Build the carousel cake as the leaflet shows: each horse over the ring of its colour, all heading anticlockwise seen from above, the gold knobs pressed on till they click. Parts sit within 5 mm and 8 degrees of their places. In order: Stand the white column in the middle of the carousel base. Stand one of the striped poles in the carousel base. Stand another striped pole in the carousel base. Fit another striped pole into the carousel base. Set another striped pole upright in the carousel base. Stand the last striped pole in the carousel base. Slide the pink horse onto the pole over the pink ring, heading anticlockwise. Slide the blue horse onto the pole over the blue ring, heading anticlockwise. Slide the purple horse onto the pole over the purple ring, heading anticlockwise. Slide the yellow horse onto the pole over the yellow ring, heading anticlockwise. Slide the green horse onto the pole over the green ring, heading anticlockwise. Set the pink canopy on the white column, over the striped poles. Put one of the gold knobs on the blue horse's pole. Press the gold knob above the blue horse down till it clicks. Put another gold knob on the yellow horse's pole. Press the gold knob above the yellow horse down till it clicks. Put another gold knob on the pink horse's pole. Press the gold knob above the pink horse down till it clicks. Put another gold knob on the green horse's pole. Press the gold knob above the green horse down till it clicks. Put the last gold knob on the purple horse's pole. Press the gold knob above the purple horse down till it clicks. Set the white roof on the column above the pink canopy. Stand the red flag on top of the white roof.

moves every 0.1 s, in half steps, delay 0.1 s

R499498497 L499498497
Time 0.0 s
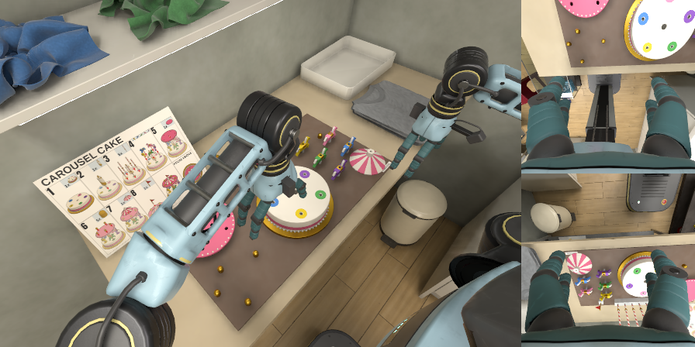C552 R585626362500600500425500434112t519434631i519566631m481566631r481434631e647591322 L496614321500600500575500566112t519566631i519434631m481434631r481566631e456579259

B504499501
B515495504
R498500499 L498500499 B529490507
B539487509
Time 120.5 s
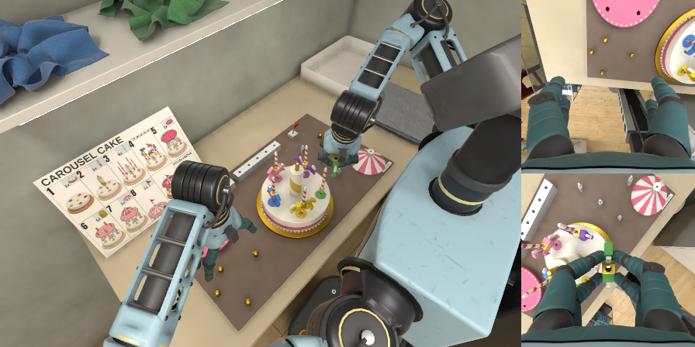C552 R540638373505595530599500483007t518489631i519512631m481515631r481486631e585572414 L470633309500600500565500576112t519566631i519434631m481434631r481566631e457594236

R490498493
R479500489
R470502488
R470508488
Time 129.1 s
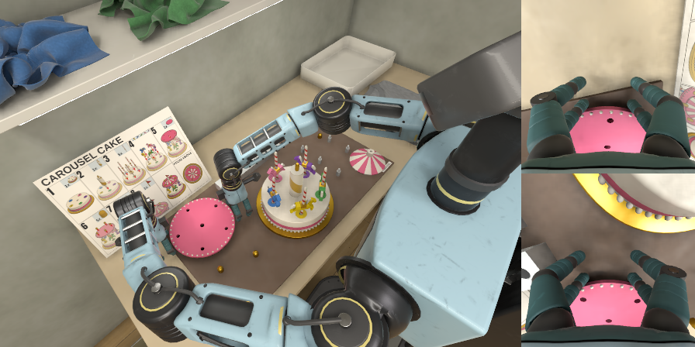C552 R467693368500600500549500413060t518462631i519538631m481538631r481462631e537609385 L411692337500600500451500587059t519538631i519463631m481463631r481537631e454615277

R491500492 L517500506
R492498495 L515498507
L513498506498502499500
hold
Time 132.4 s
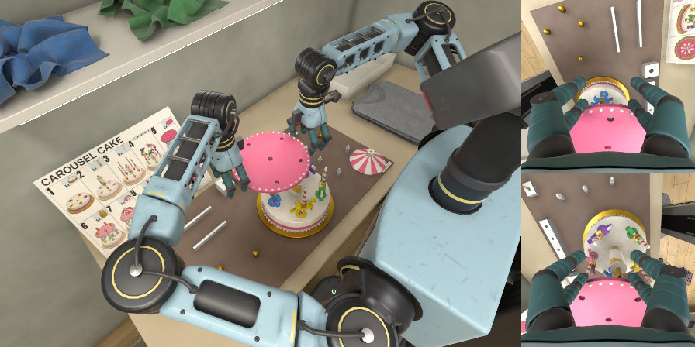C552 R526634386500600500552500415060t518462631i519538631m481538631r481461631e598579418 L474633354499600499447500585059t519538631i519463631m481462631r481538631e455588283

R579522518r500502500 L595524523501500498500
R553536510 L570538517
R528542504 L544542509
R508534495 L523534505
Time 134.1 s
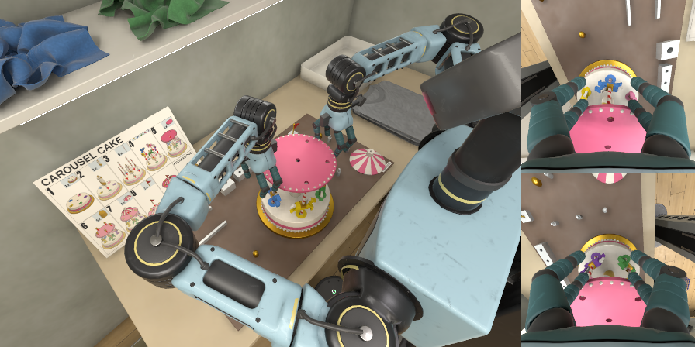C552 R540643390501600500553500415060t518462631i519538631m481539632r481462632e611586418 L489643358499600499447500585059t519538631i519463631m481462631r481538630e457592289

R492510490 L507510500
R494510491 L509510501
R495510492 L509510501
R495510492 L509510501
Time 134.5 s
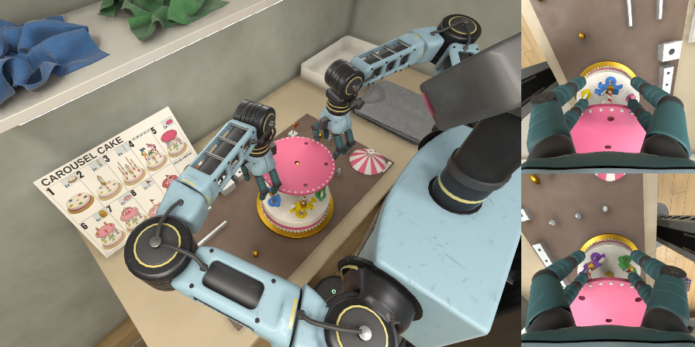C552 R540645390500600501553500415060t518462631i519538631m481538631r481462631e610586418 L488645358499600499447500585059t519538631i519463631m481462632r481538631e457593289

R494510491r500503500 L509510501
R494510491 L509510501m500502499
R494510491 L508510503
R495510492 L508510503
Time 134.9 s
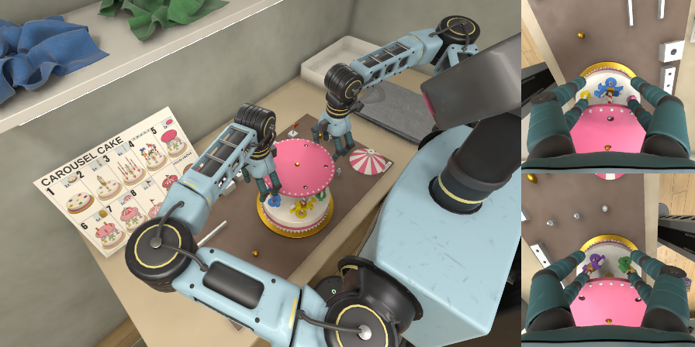C552 R540647390500600501553500415060t518462631i519538631m481538631r481462631e610587418 L488647358499600499447500585059t519538631i519463631m481462632r481538631e457593289

R497508491501502503500 L507510504503504499500
R498508489501504503500 L506508506503506499500
R497506486499506502500 L506508506503508499500r500499499
R497506486499506502500 L505506508501508498500
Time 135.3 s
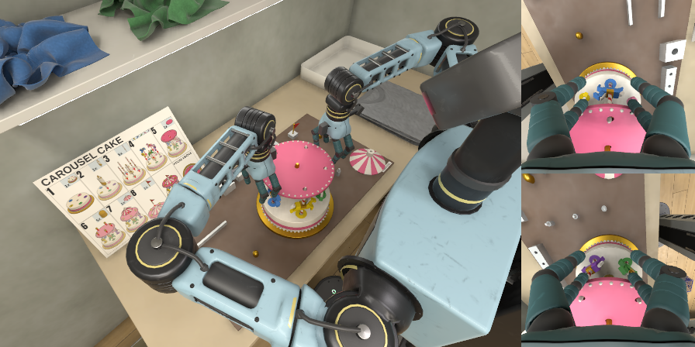C552 R540649390500600501552501414060t518462631i519538631m481538631r481462631e610588418 L488649358499600499448500586059t519538631i519463631m481462631r481538631e457594289

R497504486499506502500 L505506508501508498500
R498504489501506503500 L506504509
R497502491
L509500504501504498500
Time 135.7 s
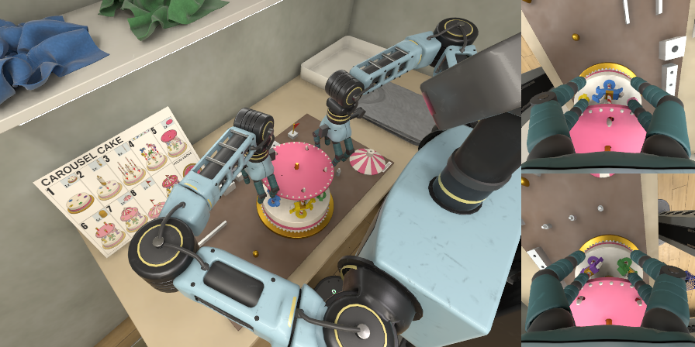C552 R541651388500600501548501412060t518462631i519538631m481538631r481462631e610588419 L487650359499600499452500588059t519538631i519463631m481462631r481538631e457595289

Lr500499500
hold
hold
R497500493 L507498500m500502501r500498501
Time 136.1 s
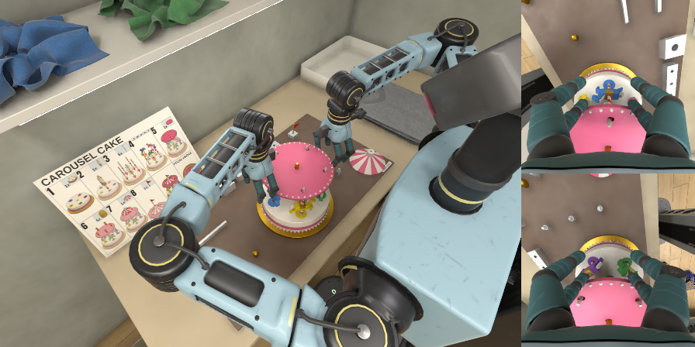C552 R541651388500600501547501412060t518462631i519538631m481538631r481462631e610588419 L487651359499600499453500588059t519538631i519463631m481462631r481538631e457595290

R500500496 L504498498
R504500498m500498501r500504500 L499498497
R506498499 L498498496
R511496502 L493496493m500502500
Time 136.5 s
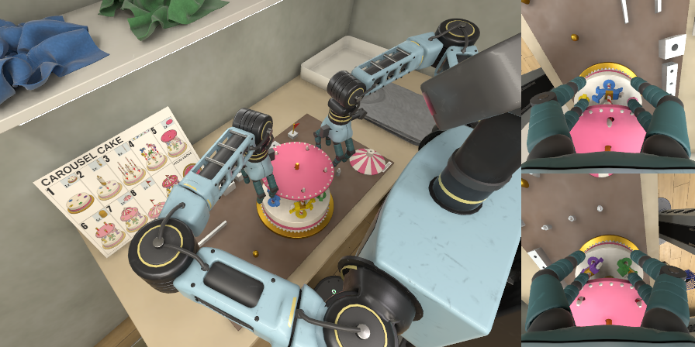C552 R541651388499600501547501412060t518462631i519538631m481538631r481462631e611589418 L487650359500600500453500588059t519538631i519463631m481462631r481538631e457595289

R516494505 L488494490
R520492506m500500499r500501500 L483492486m500501500r500499500
R520490506m500501499r500498500 L483490486m500499500r500501500
Rr500497500
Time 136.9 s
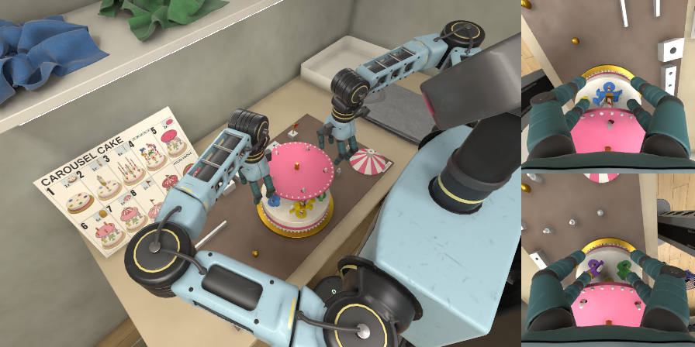C552 R544650390499600501548501412060t518462631i519538631m481537631r481465631e616590418 L484649358500600500453500588059t519538631i519463631m481464632r481537632e456595287

L494496494
Rm500501500
hold
hold
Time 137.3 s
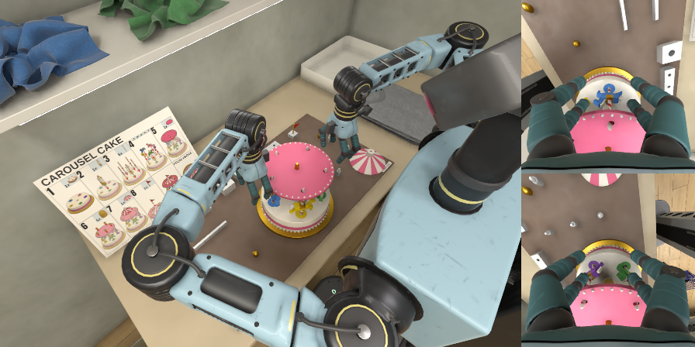C552 R545649390499600501547501412060t518462631i519538631m481538631r481463631e616590417 L483649357500600500453500588059t519538631i519463631m481463632r481538632e456595286

hold
hold
L499498497
R498498496 L498500496
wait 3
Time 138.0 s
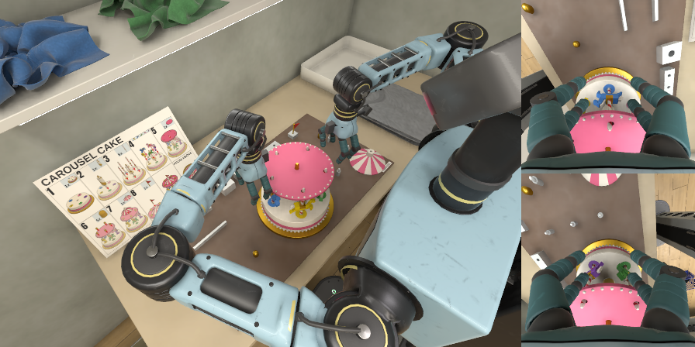C552 R545649390499600501548501412060t518462631i519538631m481538631r481462631e616590417 L483649357500600500453500588059t519538631i519463631m481463632r481538632e455595286

hold
R502478497t500512500i500488500m500488500r500512500 L502480497t500496499i500507499m500507499r500493499
R503456499 L500464496t500481496i500528493m500528493r500472493
R505436518t500512500i500488500m500488500r500512500e514482493 L496452488t500493500i500511499m500511499r500489499
R510432544t500503499i500495499m500495499r500505499 L492458476500502500500t500479495i500530490m500530490r500470490
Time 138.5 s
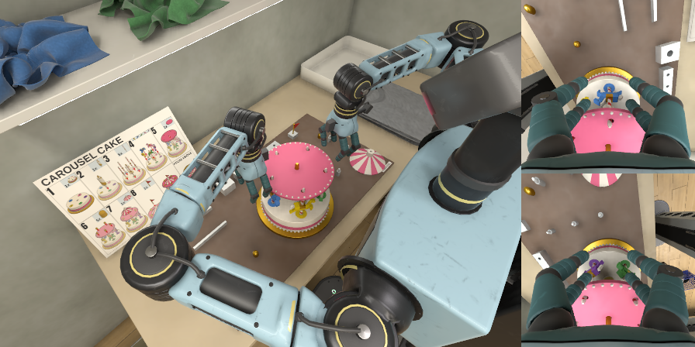C552 R545646390499600501547501412045t518470631i519531631m481531631r481469631e616589417 L483646357500600500453500588047t519532630i519470630m481470631r481531631e455594286

R518444583t500506499i500490498m500490498r500510498 L483484456500504500500t500507502i500488503m500488502r500512502
R525462616498500499500t500502500i500497500m500497500r500503500 L475518436500506500500e482504436
R530476638t500506499i500492498m500492498r500508498 L465554418500510500500t500513503
R531484647t500499501i500502501m500502501r500498501 L460574407500512500500
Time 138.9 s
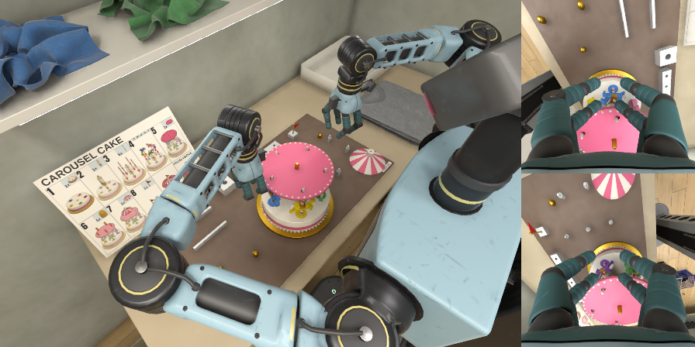C552 R547636403499600500548501412029t518477630i519522630m481522630r481478630e623590415 L481643351500600500455500589034t519527630i519477630m481478629r481523629e454593279

R532488642502500497500 L458584399500514500500
R530490631 L457586396500514500500
R524492603t500499500 L457588396500516500500
R518494576 L457588396497516501500
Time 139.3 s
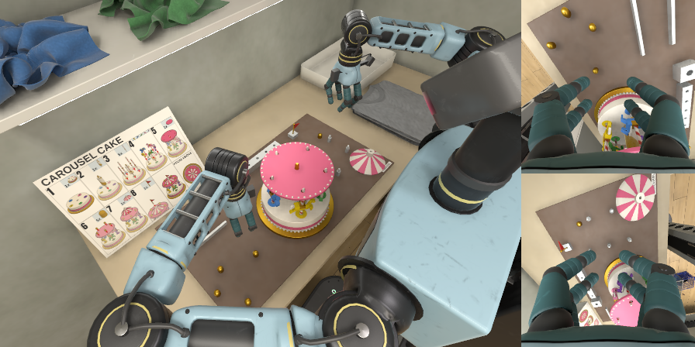C552 R552634428500600498548499412031t518476631i519523631m481523631r481477631e626592414 L473657334500600501462499593049t519533631i519468631m481468631r481533631e451599260

R510496547r500499500 L457588396497516501500
R507498526 L459586397499514502500
R502500511 L462580404500510500500
L466570416500508500500
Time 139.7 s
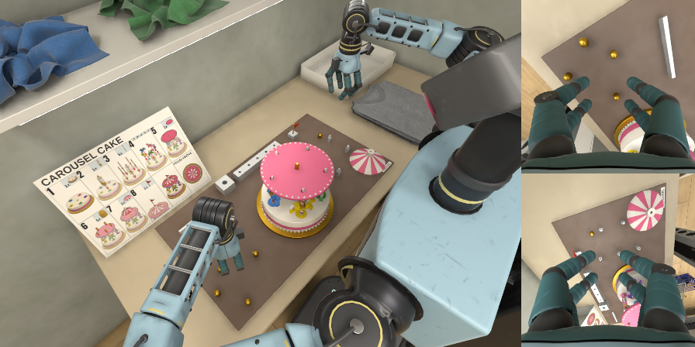C552 R554633439500600499548499412031t518476631i519523631m481524631r481476631e625592414 L466673316500600501471499596049t519533631i519467631m481468631r481533631e455604241

L473554435
L482538455
L490522472
R503498499 L494512484
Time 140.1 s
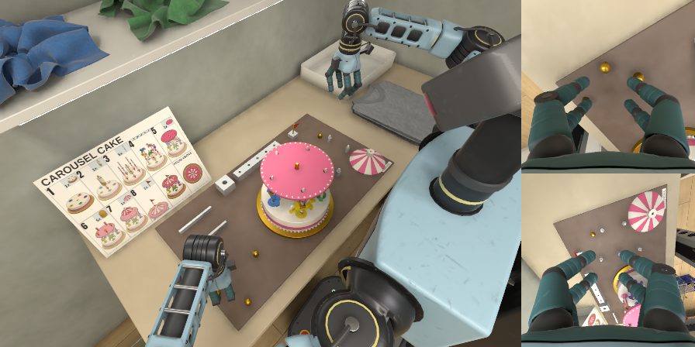C552 R554633439500600500548500412031t518476631i519524631m481524631r481476631e625592414 L461683304500600501475499597049t519533631i519467631m481468631r481533631e460606230

L497506491
hold
hold
hold
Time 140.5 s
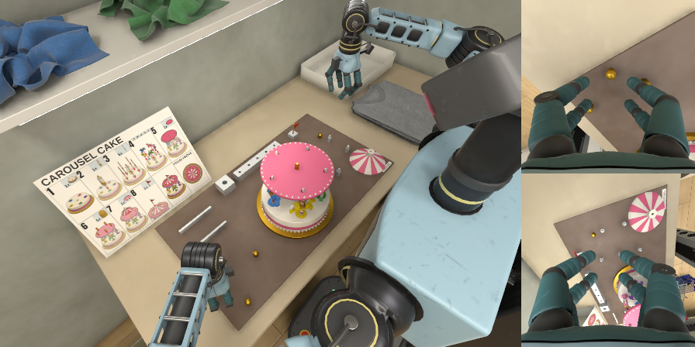C552 R554633439500600500548500412031t518476631i519524631m481524631r481476631e625592414 L460685302500600500475500597049t519533631i519467631m481468631r481533631e460606229

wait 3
L502498501
hold
hold
L501500498
hold
hold
L501512498500502500500t500488500i500512500m500512501r500488501
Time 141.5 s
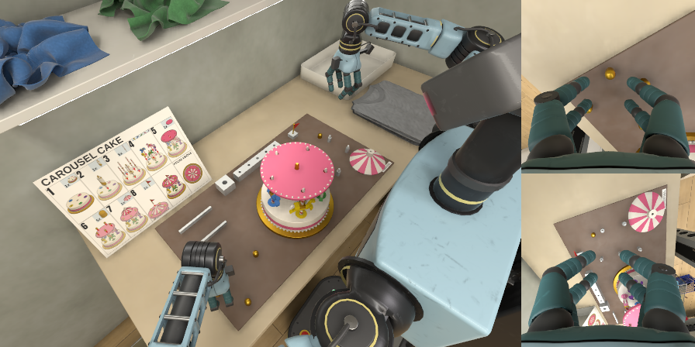C552 R554633439500600500548500412031t518476631i519524631m481524631r481476631e625592414 L460685302500600500475500597049t519533631i519467631m481468631r481533631e460606229

L502524501
L503536502t500487500i500512500m500512500r500488500
R501500498 L502540504t500488500i500513500m500513500r500487500
L503536502t500496499i500505499m500505499r500495499e491506521
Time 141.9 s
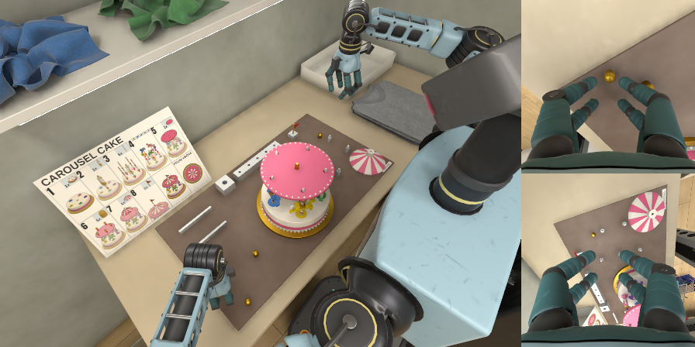C552 R554633439500600500548500412031t518476631i519524631m481524631r481476631e625592414 L460690303500600500475500597025t519520631i519479631m481479631r481522631e460607230

L502526501499502502500t500493498i500510497m500510497r500490497
L502512501t500498499i500502499m500502499r500498499
L501506498t500495499i500506498m500506498r500494498
Lt500492498i500510497m500508497r500492497
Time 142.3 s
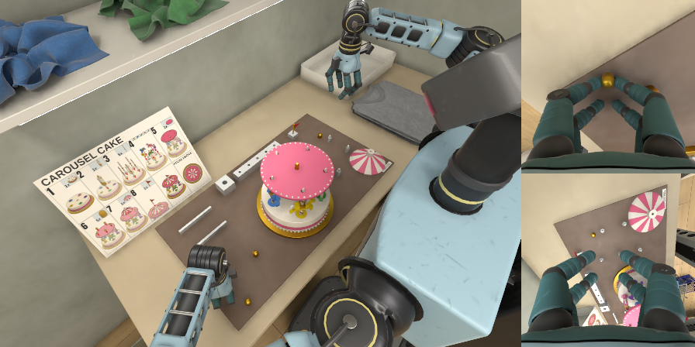C552 R554633439500600500548500412031t518476631i519524631m481524631r481476631e625592414 L460694303499600500476500597014t519515631i519484630m481487630r481514630e458608233

Lt500491497i500513495m500510496r500489496
Li500513496r500492497
hold
hold
L501480498
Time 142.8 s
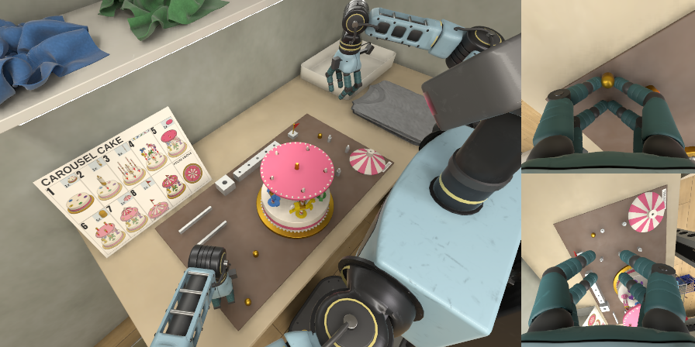C552 R554633439500600500548500412031t518476631i519524631m481524631r481476631e625592414 L460694303499600500476500597012t519514630i519485630m481493627r481506627e458608233

L501456498501498498500
L506420506501496498500
L514396516500494500500
L524380532500494500500
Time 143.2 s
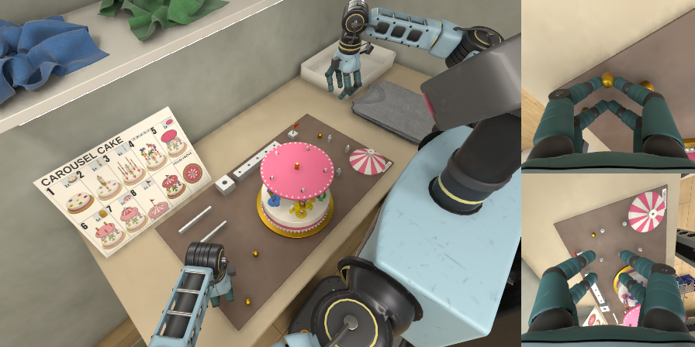C552 R554633439500600500548500412031t518476631i519524631m481524631r481476631e625592414 L460688304500600500475500597012t519514630i519485631m481493627r481506627e459607231

L533378548498494499500
L544386564498492499500
Re497498501 L553396577498492499500e468468586
L562410588500490500500e468466605
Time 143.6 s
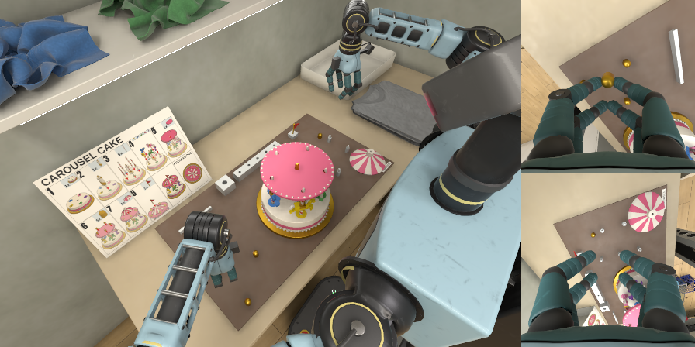C552 R554633439500600500548500412031t518476631i519524631m481524631r481476631e625592414 L465667311499600500471500596012t519514630i519485631m481493627r481506627e457602236

L567420596500490500500e473462619
L572432602501490498500
L573442604501490498500
L575448605501490498500
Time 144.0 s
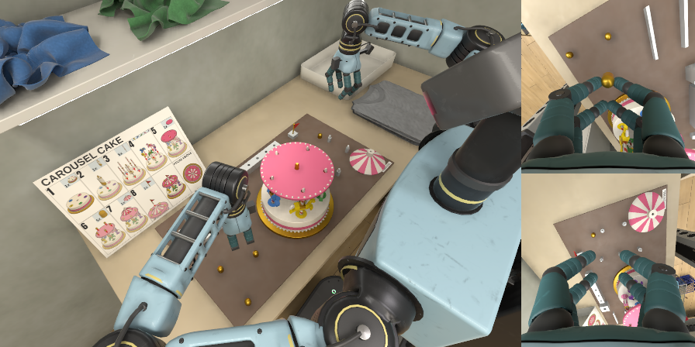C552 R554633439500600500548500412031t518476631i519524631m481524631r481476631e625592414 L476652328499600499466500594012t519514630i519485631m481493627r481506627e452596256

L576452607501490498500
L575452608503492499500
L576454607503492499500
L573456604503494499500
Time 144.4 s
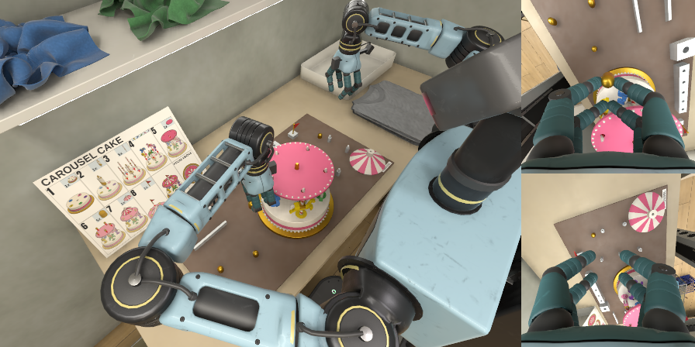C552 R554633440500600500548500412031t518476631i519524631m481524631r481476631e625592414 L489643347500600499460501592012t519514630i519485631m481493627r481507627e454591280

L569464597503494499500
L553482577
L537502553
L520512527503498499500
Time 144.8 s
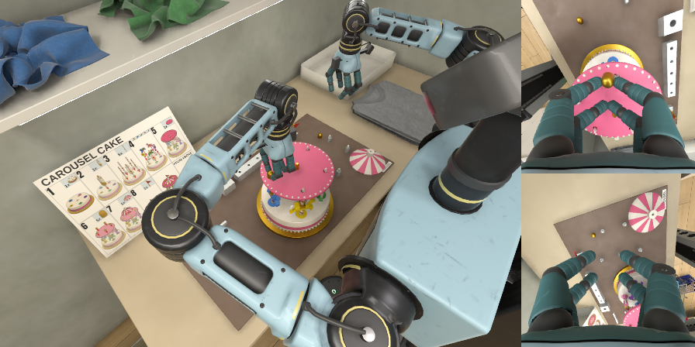C552 R555633440500600500548500412031t518476631i519524631m481524631r481476631e625592414 L501637365500600499457501590012t519514630i519485631m481493627r481507627e463588299

L508514510
hold
L499504497
hold
